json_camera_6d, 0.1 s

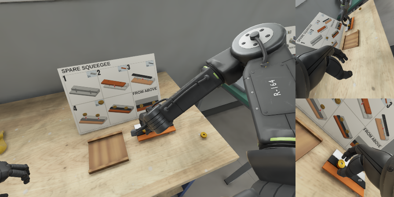R -11 131 582, 1 74 67, -33 -63 70, 34, tips 12 16 105, 20 63 106, 5 62 105, -8 34 55, -18 33 50. L -353 235 351, 0 73 68, -57 56 -60, 34, tips 12 -16 104, 20 -62 105, 5 -62 105, -8 -34 56, -18 -33 50. Base. Head -20 43. Camera 1422, 0 -73 -68
{"right": {"position": [-0.011, 0.131, 0.582], "rotation": [-0.942, 0.230, -0.243, -0.334, -0.634, 0.697], "gripper": 0.034, "thumb": [0.012, 0.016, 0.105], "index": [0.020, 0.063, 0.106], "middle": [0.005, 0.062, 0.105], "ring": [-0.008, 0.034, 0.055], "little": [-0.018, 0.033, 0.050]}, "left": {"position": [-0.353, 0.235, 0.351], "rotation": [0.820, 0.392, -0.417, -0.572, 0.560, -0.599], "gripper": 0.034, "thumb": [0.012, -0.016, 0.104], "index": [0.020, -0.062, 0.105], "middle": [0.005, -0.062, 0.105], "ring": [-0.008, -0.034, 0.056], "little": [-0.018, -0.033, 0.050]}, "base": [0.000, 0.000, 0.000], "head": [-0.352, 0.750]}

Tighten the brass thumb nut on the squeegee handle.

{"right": {"position": [-0.009, 0.128, 0.580], "rotation": [-0.642, 0.524, -0.560, -0.766, -0.438, 0.470], "gripper": 0.034, "thumb": [0.012, 0.016, 0.105], "index": [0.020, 0.063, 0.105], "middle": [0.005, 0.062, 0.105], "ring": [-0.008, 0.034, 0.055], "little": [-0.018, 0.033, 0.050]}, "left": {"position": [-0.352, 0.234, 0.351], "rotation": [0.820, 0.393, -0.416, -0.572, 0.559, -0.600], "gripper": 0.034, "thumb": [0.013, -0.016, 0.104], "index": [0.020, -0.062, 0.105], "middle": [0.005, -0.062, 0.105], "ring": [-0.008, -0.034, 0.055], "little": [-0.018, -0.033, 0.049]}, "base": [0.000, 0.000, 0.000], "head": [-0.351, 0.750]}
